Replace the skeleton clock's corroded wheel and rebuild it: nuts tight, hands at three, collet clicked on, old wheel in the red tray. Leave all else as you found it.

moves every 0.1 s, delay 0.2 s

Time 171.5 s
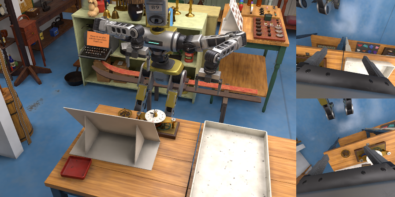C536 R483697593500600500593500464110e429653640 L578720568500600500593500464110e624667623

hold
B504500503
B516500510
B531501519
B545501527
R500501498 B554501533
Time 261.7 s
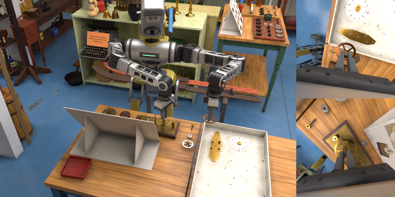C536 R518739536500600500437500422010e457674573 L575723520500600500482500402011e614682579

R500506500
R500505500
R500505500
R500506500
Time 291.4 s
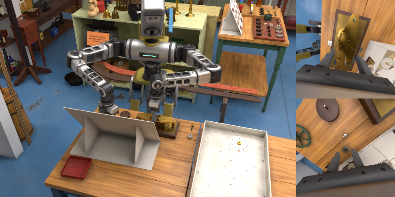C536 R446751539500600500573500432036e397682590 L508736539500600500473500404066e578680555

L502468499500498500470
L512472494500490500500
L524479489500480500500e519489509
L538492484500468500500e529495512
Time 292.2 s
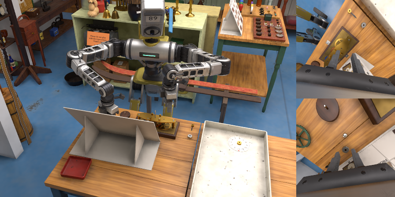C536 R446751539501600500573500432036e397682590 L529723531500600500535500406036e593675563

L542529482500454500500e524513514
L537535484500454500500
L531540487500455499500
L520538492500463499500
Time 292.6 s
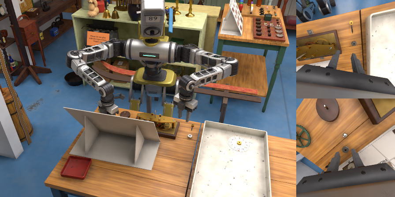C536 R446751539501600500573500432036e397682590 L547735523500600500587500450036e603681569

L510532496500474500500
L504523499500486500500
L501516500
L500508500
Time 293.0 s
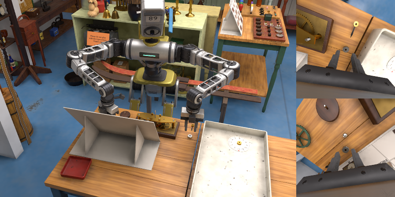C536 R446751539500600500573500432036e397682590 L553749521500600501599500489036e605686570

hold
hold
hold
R500506500 L499505499
R500513500 L499512499
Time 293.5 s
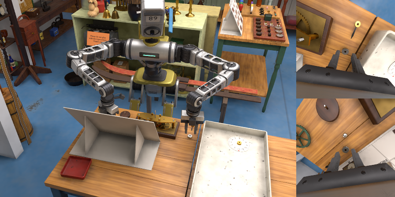C536 R446751539500600500573500432036e397682590 L553751521500600501599500490036e605687570

R500518500500500501500 L499517500e500503500
R500517500 L500517500e499503499
R500512500 L500512500499500500500e499503499
R500506500 L500506500
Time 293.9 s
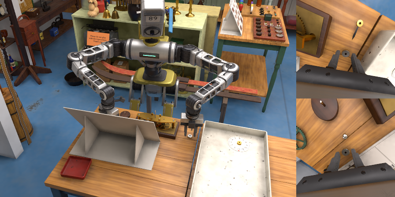C536 R446757539500600500573500432036e397684589 L553756521500600500599500490036e605688569

hold
hold
R500500500500500500464 L500500500500500500464
hold
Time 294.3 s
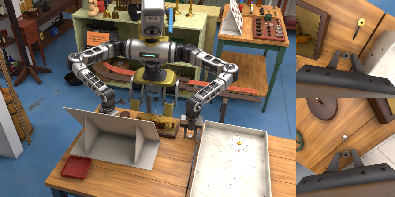C536 R446759539500600500573500432036e397685589 L553759521500600500599500490036e605689569

hold
hold
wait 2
R500490500 L500490500
R501479500500498500500 L500481500500498500500
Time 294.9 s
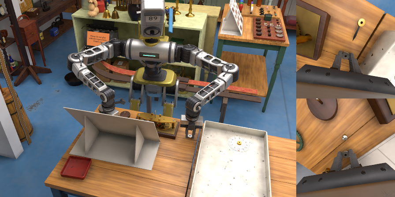C536 R446759539500600500573500432022e397685589 L553759521500600500599500490022e605689569

R505467501500489500500 L499475501500491500500
R511461502500478500500 L497474502500481500500
R523458503500464500500 L493471504500469500500
R534459505500454500500 L488468506500460500500e497485499
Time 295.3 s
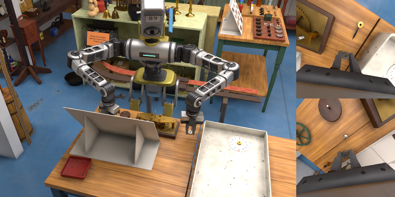C536 R448747540500600500583500445022e398680590 L552749521500600500600500504022e605686570

R543465506500449500500 L483469508501457500500e494484497
R549472506500448500500 L480471511501456500500e491486495
R553481506500448500500 L476476513500456500500e491488495
R553490507500450500500 L474479515500455500500e489488494
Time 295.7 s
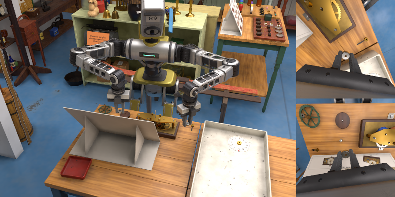C536 R466731542500600500599500515022e407674584 L545736525500600500579500561022e603680568

R543504506500459500500 L473486515500455501500e487489493
R529515504500471500500 L474493513500457501500e487491493
R514518502500485499500 L481503510500465500500
R504517501500495500500 L489510506500474500500
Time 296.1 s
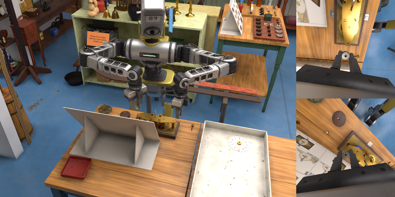C536 R484732545500600500573500569022e420675577 L534730531500600500526500597022e597675565

R501512500 L495514503500486500500
R500507500500500500500 L499515501
L500511500
L500506500
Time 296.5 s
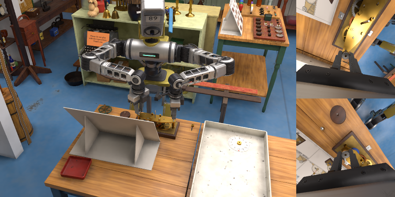C536 R485737545500600500569500572022e420678576 L531735532500600500502500600022e596677564

L500503500
hold
hold
hold
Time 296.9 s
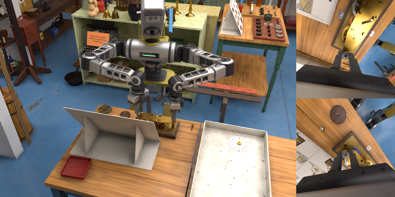C536 R485737545500600500569500572022e420678576 L531737532500600500502500600022e596678564

R500500500 L500500500
R500501500 L500501500500499500500
R500503500 L500502500
R500505500 L500504500
R501505500 L500505500
R501505500 L500505500
L500504500
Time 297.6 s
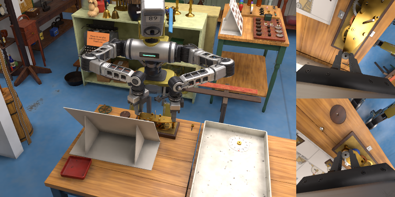C536 R485739545500600500570500572022e420679576 L531738532500600500501500600022e596678563

hold
L500501500
hold
R500501500500504500500 L500501500500504501500
R500501500500523500500 L500501500500524501500
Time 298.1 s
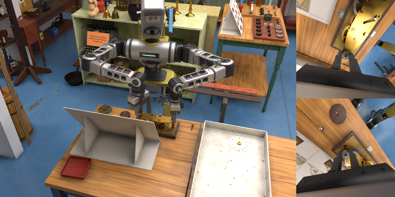C536 R485739545500600500570500572022e420679576 L531739532500600500501500600022e596679563

R500501500500544500500e501494501 L500501500500545500500e500500500
R500501500500555499500 L500501500500555500500
R500501500500557499500 L500501500500557500500
R500501500500557500500 L500501500500557500500
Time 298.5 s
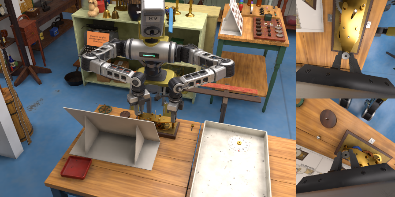C536 R485739545500600500597500525022e421677576 L531739532500600500553500585022e596679564

R500501500500557500500e502493501 L500501500500557500500e501500500
R500501500500557499500 L500501500500557500500
R500501500500557500500 L499501500500557500500
R500501500500557500500 L499501500500556500500
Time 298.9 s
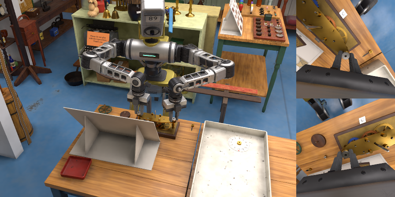C536 R485739545500600500583500445022e421674577 L531739532500600500599500516022e596680563

R500501500500557499500e502491502 L500501500500557500500e501502499
R500501500500557500500 L500501500500557500500
R500501500500557500500 L500501500500557500500
R500501500500557500500 L500501500500557500500e500501500
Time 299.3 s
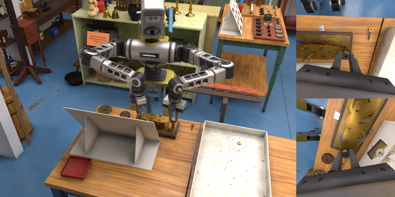C536 R485739545500600500513500401022e422671577 L531739532500600500578500437022e596682563

R500501500500557500500 L500501500500557500500
R500501500500557500500 L500501500500557500500
R500501500500557500500e504489502 L500501500500557500500
R500501500500557500500 L500501500500557500500
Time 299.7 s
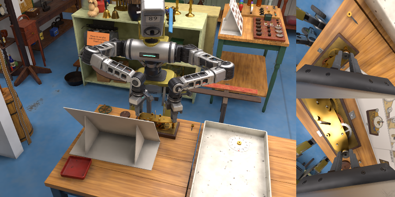C536 R485740545500600500435500424022e423668578 L531739532500600500504500400022e596683563

R500501500500557500500 L500501500500557501500e500501500
R500501500500557500500 L500501500500557500500
R500501500500556500500 L500501500500557500500
R500501500500556500500 L500501500500557500500e500501500
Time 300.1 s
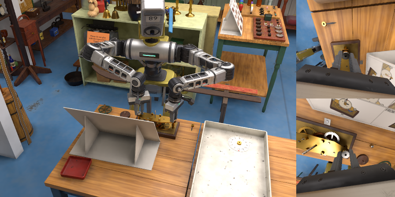C536 R485740545500600500400500499022e425663579 L531739532500600500428500430022e596683563

R500501500500557500500e508486504 L500501500500557500500
R500501500500557500500 L500501500500557500500
R500501500500557500500 L500501500500557500500
R500501500500557500500 L500501500500557500500
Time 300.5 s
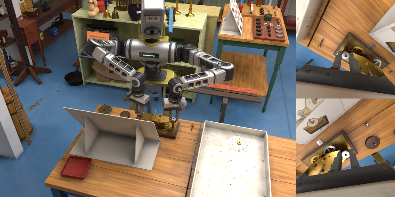C536 R485740545500600500433500574022e428658580 L531739532500600500400500508022e596684563

R500502500500553500500 L500501500500553500500e500500500
R500501500500533500500 L500501500500533500500
R500501500500512500500 L500501500500512500500
hold
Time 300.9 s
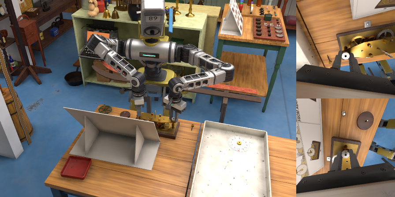C536 R485740545500600500494500600022e431654582 L531739532500600500427500568022e596685563

hold
R500502500500500500510 L500501500500500500510
hold
hold
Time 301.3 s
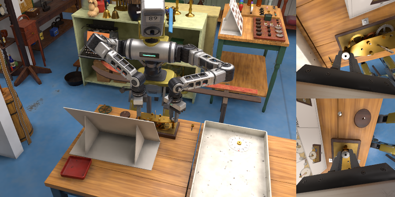C536 R485740545500600500499500600033e431653582 L531740532500600500431500572033e596685563

hold
R500499500500495500500 L500500500500495500500
R500498500500475500500 L500499500500475500500
R501498500500453500500 L499499499500453500500
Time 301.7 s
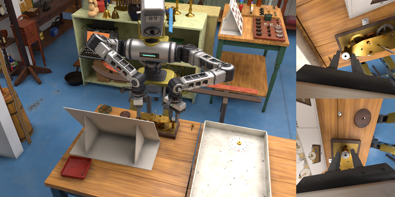C536 R485740545500600500496500600032e431654582 L531740532500600500429500570032e596685563

R500499500500442500500 L499500499500442500500e500498500
R500500499500440500500 L500500500500440500500
R500500500500440500500 L500500500500440500500e501496501
R500500500500440500500 L500500500500440500500
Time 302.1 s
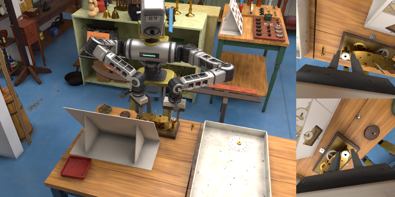C536 R485739545500600500435500576032e428657581 L531740532500600500401500511032e596685563

R500500500499440500500e494510498 L500499500500440500500
R500500499499440500500 L500500500500440500500
R500501500500440500500 L500500500500440500500e500498500
R500501500500440500500 L500500500500440500500
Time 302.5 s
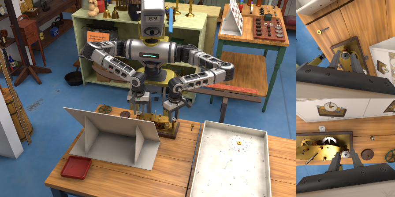C536 R485739545500600499401500486032e425664579 L531739532500600500437500422032e596684563

R500500500500440500500 L500500500500440500500e501495501
R500500500500440500500 L500501500500440500500
R500500500500440500500 L500500500500440500500
R500500500500440500500e498507499 L500500500501440500500e500498500
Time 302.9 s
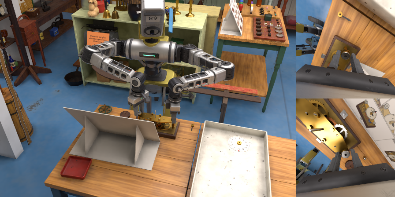C536 R485739545500600500449500414032e423669578 L531739532500600500522500402032e596682563

R500500500500440500500 L500500500500440501500
R500500500500440500500 L500500500500440500500
R500501500500440500500 L500500500500439500500e499496500
R500500500500440500500 L500500500500439500500
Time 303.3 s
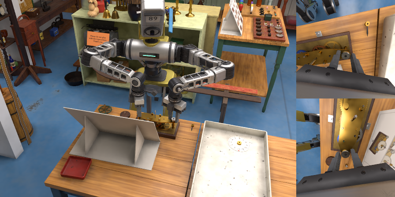C536 R485740545500600500535500406032e421673577 L531739532500600500590500455032e596682563

R500500500500440500500 L500499500500440500500
R500500500500440500500e499504499 L500500500500440500500e500497501
R500500500500440500500 L500500500500440500500
R500500500499440500500 L500500500500440501500
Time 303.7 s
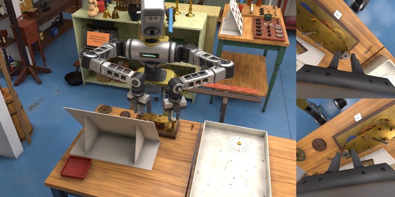C536 R485740545500600500595500468032e421676577 L531739532500600500591500543032e596680563

R500500500499440500500 L500500500500440501500e500496501
R500500500500442501500 L500500500500443500500
R500500500500457501500 L500500500500457500500
R500500500500474500468 L500500500500474500468
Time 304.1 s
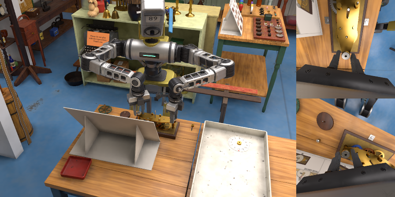C536 R485739545500600500585500553032e420678576 L531739532500600500525500597032e596679564

R501500500500488500500 L500500500500488500500
R500500500
hold
R500500500500504500500 L500500500500504500500
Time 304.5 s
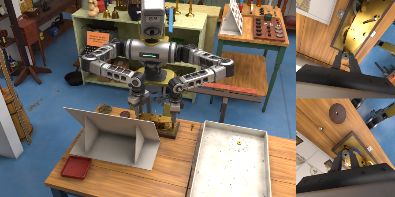C536 R485740545500600500569500572022e420679576 L531739532500600500501500600022e596679564

R500500500500523500500 L500500500500524500500
R500500500500545500500e501493501 L500500500500545500500e501500500
R500500500500555500500 L500500500500555500500
R500500500500556500500 L500500500500556500500
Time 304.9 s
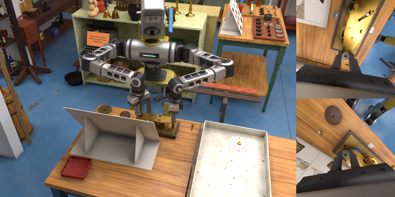C536 R485740545500600500589500545022e420678576 L531739532500600500535500594022e596679564

R500500500500557500500 L500500500500556500500
R500500500500557500500e501492501 L500500500500557500500e500501500
R500500500500557500500 L500500500500557500500
R500500500500557500500 L500500500500557500500
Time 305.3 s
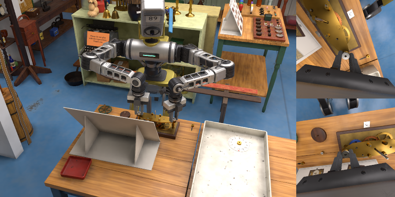C536 R485740545500600500593500463022e421675576 L531739532500600500593500537022e596680563

R500500500500557500500 L500500500500557500500e500501500
R500500500500557500500 L500500500500557500500
R500500500500557500500e502491502 L500500500500557500500
R500500500500557500500 L500500500500557500500
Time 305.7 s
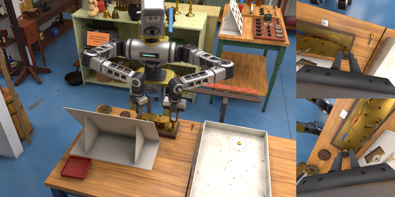C536 R485740545500600500534500406022e422673577 L531739532500600500589500455022e596681563

R500500500500557500500 L500500500500557500500e500500500
R500500500500557500500 L500500500500557500500
R500500500500557500500 L500500500500557500500
R500500500500557500500 L500500500500557500500
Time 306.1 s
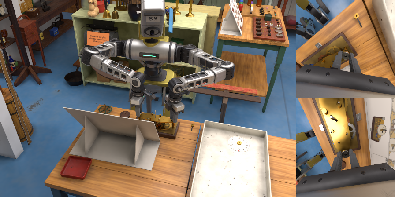C536 R485740545500600500452500412022e423669578 L531740532500600500525500403022e596682563

R500500500500557500500e505488502 L500500500500557500500e501501500
R500500500500556500500 L500500500500557501500
R500500500500556500500 L500500500500557500500
R500500500500557500500 L500500500500557500500e500501500
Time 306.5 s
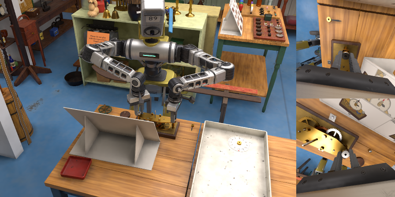C536 R485740545500600500403500478022e424665578 L531740532500600500444500417022e596683563

R500500500500557500500 L500500500500557500500
R500500500500557500500 L500500500500557500500
R500500500500557500500e509486504 L500500500500557500500e500501500
R500500500500557500500 L500500500500557500500
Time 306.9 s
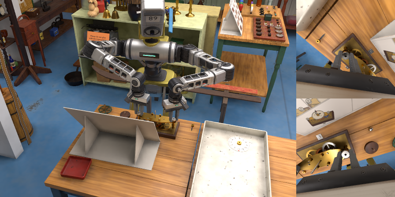C536 R485740545500600500419500558022e426661580 L531740532500600500401500487022e596684563

R500500500500557500500 L500500500500557500500
R500500500500553500500 L500500500500553500500e500500500
R500500500500533500500 L500500500500533500500
R500500500500512500500 L500500500500512500500
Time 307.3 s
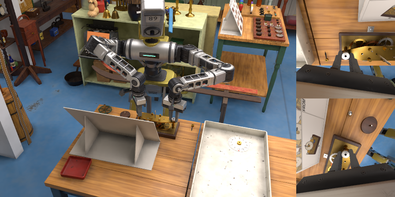C536 R485740545500600500487500599022e431655582 L531740532500600500423500564022e596685563

hold
hold
R500500500500500500510 L500500500500500500510
hold
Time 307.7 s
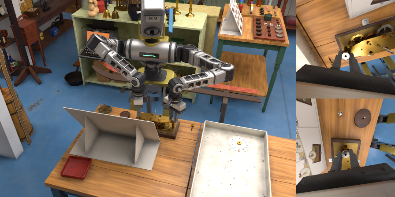C536 R485740545500600500498500600022e431654582 L531740532500600500430500572022e596685563

hold
hold
R500500500500496500500 L500500500500496500500
R500500500500475500500 L500500500500475500500
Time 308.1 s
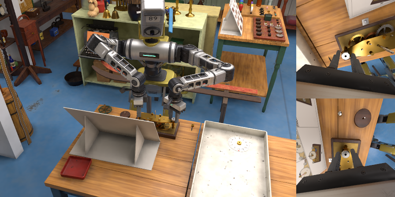C536 R485740545500600500498500600032e431654582 L531740532500600500430500572032e596685563

R500500500500453500500 L500500500500453500500
R500501500500442500500 L500500500500442500500e499496500
R500500500500440500500 L500500500500440500500
R500500500500440500500 L500500500500440500500
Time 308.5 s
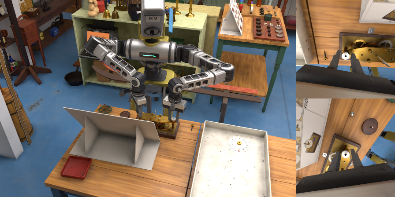C536 R485740545500600500444500583032e428658580 L531740532500600500402500522032e596684563

R500500500500440500500 L500500500500440500500
R500500500500440500500e495509497 L500500500500440500500e500497500
R500500500499440500500 L500500500500440500500
R500500500499440500500 L500500500500440500500
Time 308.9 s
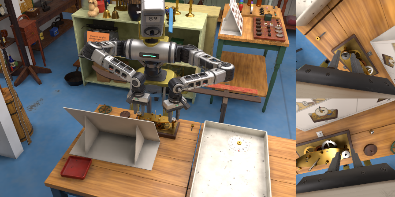C536 R485740545500600500400500508032e425664579 L531740532500600500422500438032e596684563

R500501500500440500500 L500501500500440500500e499497500
R500500500500440500500 L500500500500440500500
R500500500500440500500 L499499500500440500500
R500500500500440500500e498508498 L500500500500440500500
